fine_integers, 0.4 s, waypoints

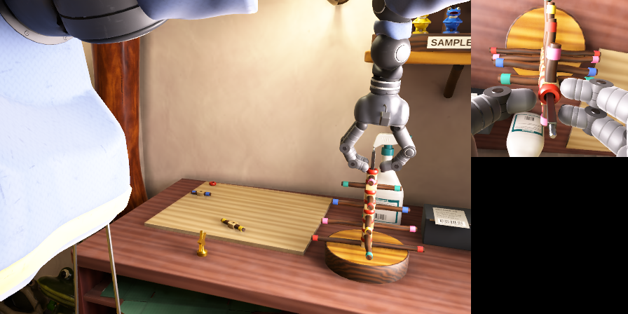R 648 -464 237, 11 7 -99, -17 98 5, 23, tips 0 -25 160, 15 20 160, -15 20 160. Base. Camera -331 -591 524, 87 42 -27, 43 -90 0
64821,-46444,23720,-2549,30107,918,2256,0,-2486,15956,1517,2005,16015,-1517,2035,16009,0,0,0

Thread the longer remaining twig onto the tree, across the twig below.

59255,-44564,25467,-2987,30291,385,3148,0,-2759,15846,1517,2632,16013,-1517,2564,15995,-4,-1,1
